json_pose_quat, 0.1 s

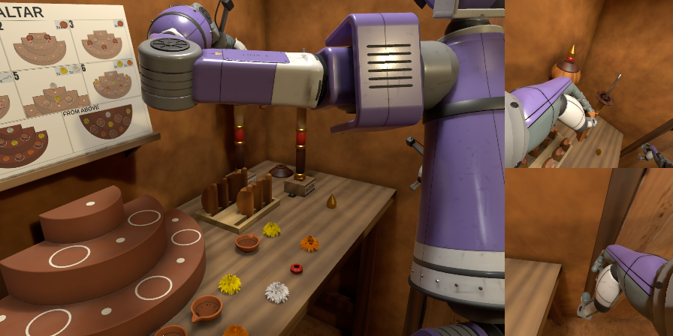R 435 -183 69, 34 22 -91, 54 -84 0, 30, tips 16 16 107, 16 78 108, 6 43 74, -10 40 66. L 440 316 446, 4 -80 -60, -100 -8 4, 2, tips 16 -35 124, 17 -58 126, 7 -45 63, -10 -44 56. Base. Camera -549 451 562, 92 -11 -37, -12 -99 -2
{"right": {"position": [0.435, -0.183, 0.069], "rotation": [0.060, -0.938, -0.277, -0.198], "gripper": 0.030, "thumb": [0.016, 0.016, 0.107], "index": [0.016, 0.078, 0.108], "middle": [0.006, 0.043, 0.074], "ring": [-0.010, 0.040, 0.066]}, "left": {"position": [0.440, 0.316, 0.446], "rotation": [0.316, 0.662, -0.602, 0.315], "gripper": 0.002, "thumb": [0.016, -0.035, 0.124], "index": [0.017, -0.058, 0.126], "middle": [0.007, -0.045, 0.063], "ring": [-0.010, -0.044, 0.056]}, "base": [0.000, 0.000, 0.000]}

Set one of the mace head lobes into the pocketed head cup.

{"left": {"position": [0.463, 0.291, 0.479], "rotation": [0.335, 0.648, -0.610, 0.310], "gripper": 0.000, "thumb": [0.018, -0.050, 0.119], "index": [0.019, -0.042, 0.120]}}
